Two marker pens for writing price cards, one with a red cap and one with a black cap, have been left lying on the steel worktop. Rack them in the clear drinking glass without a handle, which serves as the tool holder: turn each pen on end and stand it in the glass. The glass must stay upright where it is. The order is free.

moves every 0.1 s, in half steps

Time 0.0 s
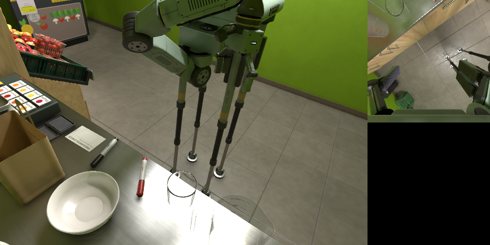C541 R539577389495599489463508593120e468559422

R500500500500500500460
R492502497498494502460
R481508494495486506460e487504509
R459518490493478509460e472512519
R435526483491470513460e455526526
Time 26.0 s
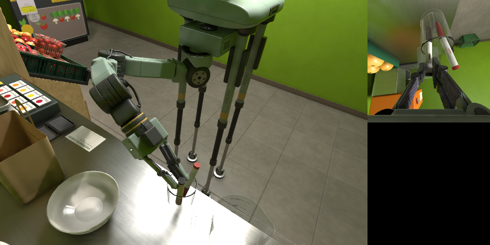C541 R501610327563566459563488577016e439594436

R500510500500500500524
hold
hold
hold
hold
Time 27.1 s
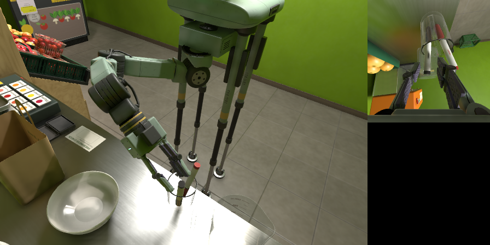C541 R500609328563566459563488577041e439594438

R463440547500500500530e490482535
R466438561e487484547
R471446567e486486555
R479460566
R486472557
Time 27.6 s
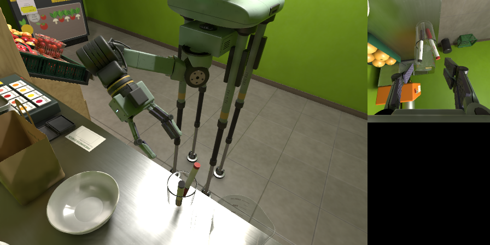C541 R492595344562566458564488576071e435589451

R494482542
R498490524
R501496510
hold
R500500500
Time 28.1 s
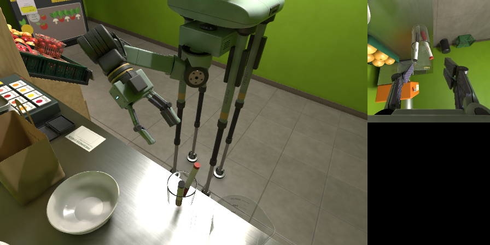C541 R491592350563566458563488576071e434589456

hold
hold
hold
hold
hold
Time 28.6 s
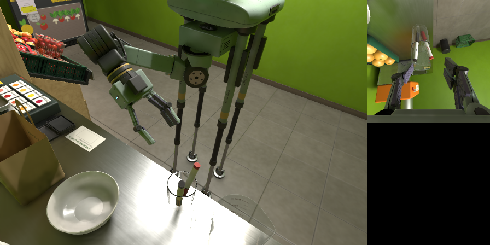C541 R491592350563566459563488577071e434589456

hold
hold
hold
hold
hold
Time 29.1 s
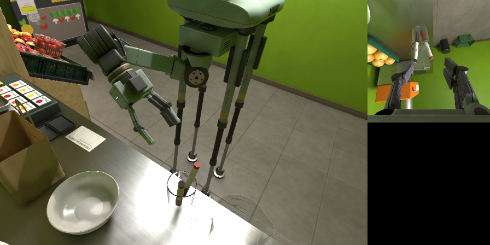C541 R491592350563566459563488577071e434589456

done
